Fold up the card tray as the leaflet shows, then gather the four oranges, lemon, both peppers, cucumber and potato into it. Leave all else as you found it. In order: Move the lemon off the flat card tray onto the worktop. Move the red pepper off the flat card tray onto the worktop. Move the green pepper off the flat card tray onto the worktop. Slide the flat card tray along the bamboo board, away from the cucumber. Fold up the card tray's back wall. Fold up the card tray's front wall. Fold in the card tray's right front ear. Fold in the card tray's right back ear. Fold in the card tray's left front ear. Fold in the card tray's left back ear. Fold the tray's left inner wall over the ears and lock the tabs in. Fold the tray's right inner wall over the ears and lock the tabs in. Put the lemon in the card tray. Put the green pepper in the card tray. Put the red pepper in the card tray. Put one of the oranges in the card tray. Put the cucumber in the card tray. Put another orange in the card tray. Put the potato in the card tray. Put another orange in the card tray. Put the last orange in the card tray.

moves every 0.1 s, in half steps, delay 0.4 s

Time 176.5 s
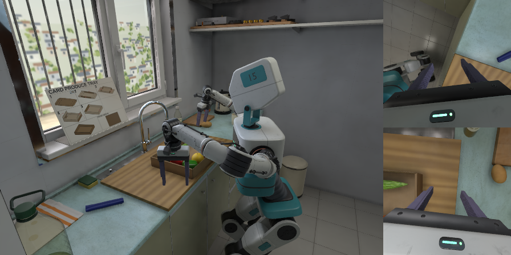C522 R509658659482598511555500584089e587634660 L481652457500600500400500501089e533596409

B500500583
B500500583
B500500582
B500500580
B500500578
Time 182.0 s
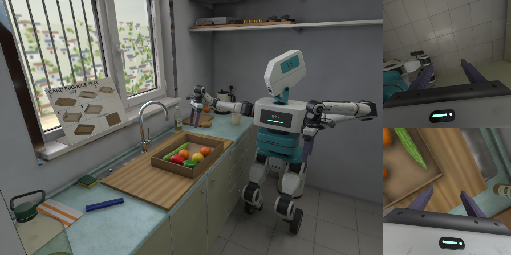C522 R498658658480598493467500594089e540634713 L640652511500600500438500421089e715596526

B486500435
B488500442
R499500498 B491501452
B493501464
L501502497 B495500477
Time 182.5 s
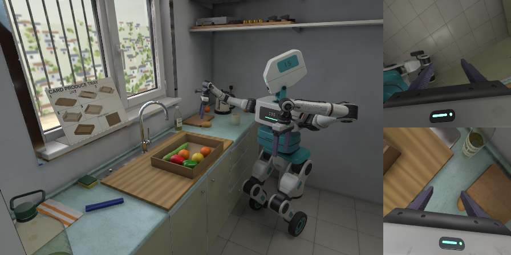C522 R515658706479598499495500600089e571634747 L612652526500600500419500441089e689596520

R499500498 L502500499
R498500496 L502500499
hold
hold
R501500502500498500500
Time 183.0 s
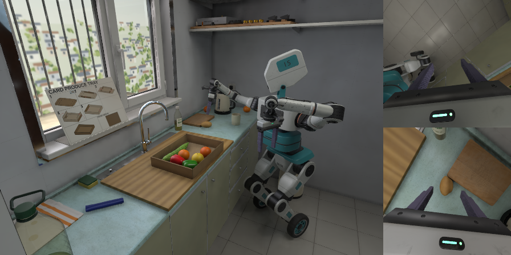C522 R529658728479598501509500600089e593634763 L600652536500600500412500453089e672596520

hold
hold
R500532500500508500504
R500564500500518500495
R498578501500522500500
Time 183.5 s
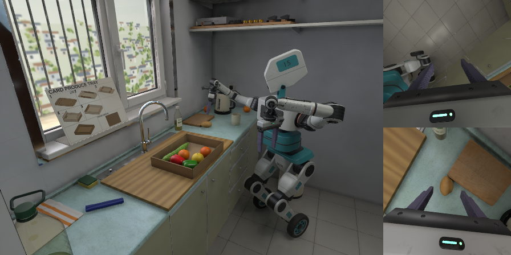C522 R529658727479598502508500600089e593634763 L600652536500600500412500453089e672596519

R496580500500522500500
R492582501500516500495
R490578502500506500496
R490566502
R490550502498500501500e507506501
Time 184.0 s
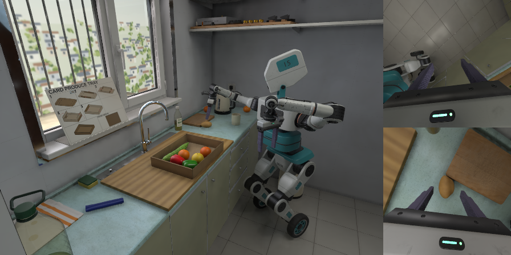C522 R528671727479598505521500598084e597636765 L600652536500600500412500453089e672596519

R494528502e502508499
hold
R500500500
R500500500500500500495
R500500500
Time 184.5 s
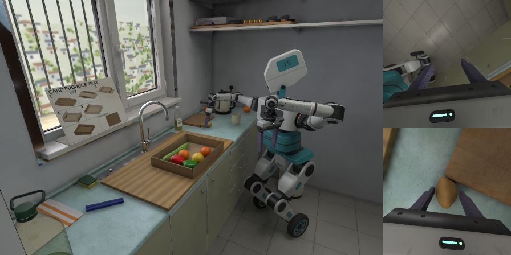C522 R526689728480598505526500597080e600636766 L600652536500600500412500453089e672596519

hold
hold
hold
R500500500500500500495
hold
R500500500500500500495
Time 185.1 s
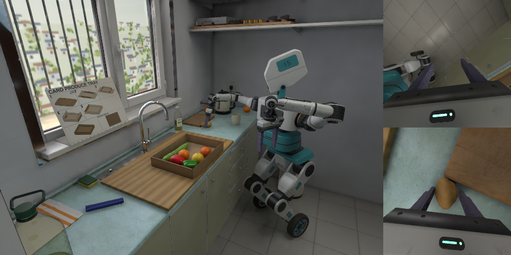C522 R526690728480598505526500597075e600637766 L600652536500600500412500453089e672596519

hold
R500500500500500500495
hold
hold
R500496500
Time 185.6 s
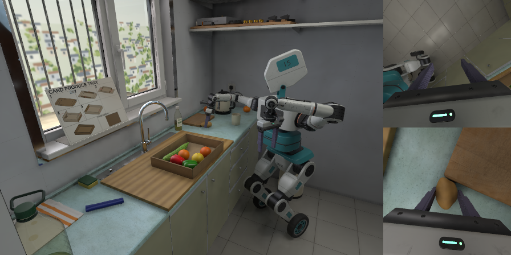C522 R526690728480598505526500597067e600637766 L600652536500600500412500453089e672596519

R502478499
R506456498
R507440497
R507434497
R506456498
R502484499
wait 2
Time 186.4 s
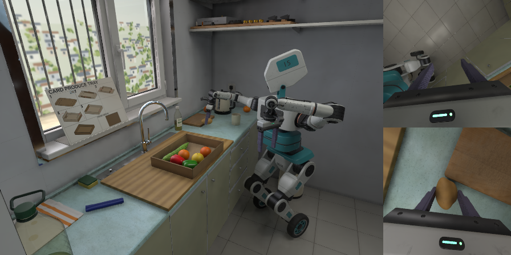C522 R527680727480598505526500597067e599636766 L600652536500600500412500453089e672596519

R497474473
R491452443
R485454413
R483468392
R481476384
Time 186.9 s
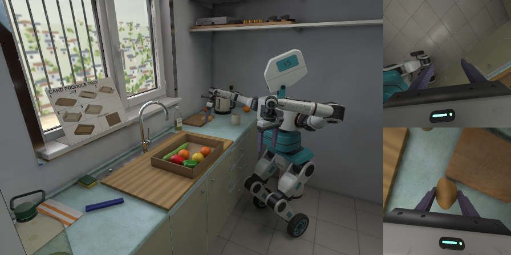C522 R527676727480598505526500597067e598636765 L600652536500600500412500453089e672596519

R481478382
R481480382e427464431
R481482382
R481482382
R482486380
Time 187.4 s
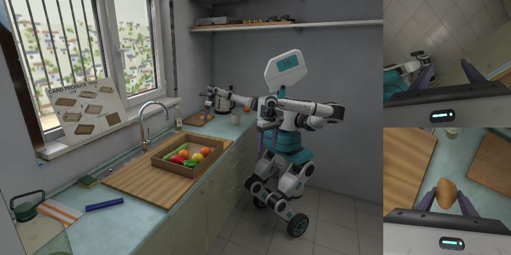C522 R523666700481598506526499597067e579629755 L600652536500600500412500453089e672596519

R480488380
R481488382
R481488382
R480490380e475478395
R480492380e484476390
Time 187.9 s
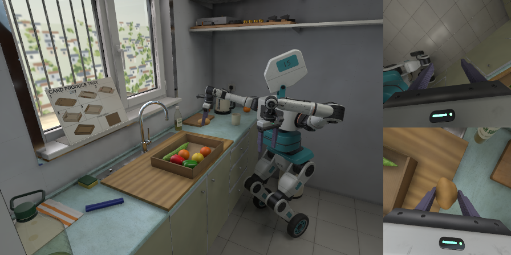C522 R518662667481598506526499597067e559620732 L600652536500600500412500453089e672596519

R481490382
R480492385
R480492391
R483494409
R488496431
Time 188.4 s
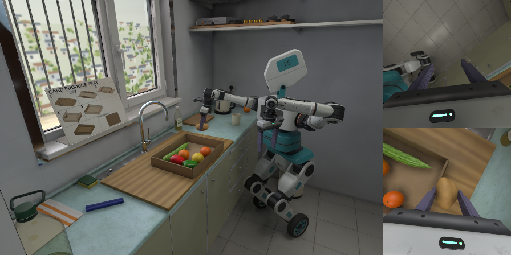C522 R512659635481598506526499597067e551614702 L600652536500600500412500453089e672596519

R491496463
hold
hold
hold
hold
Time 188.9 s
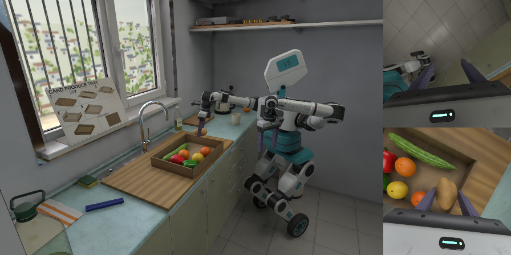C522 R509658610481598506526499597067e554611672 L600652536500600500412500453089e672596519

hold
R496536500
R491574499
R487592501
R489588500
R491570499
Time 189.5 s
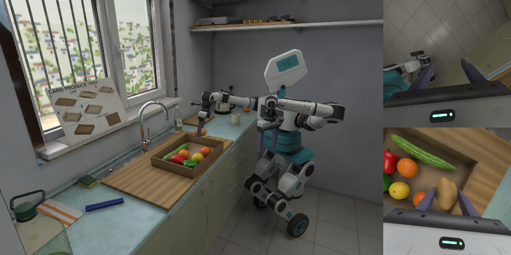C522 R508658610480598505526500597067e554611671 L600652536500600500412500453089e672596519

R494550500500500500514
R498526501
hold
R500498500
hold
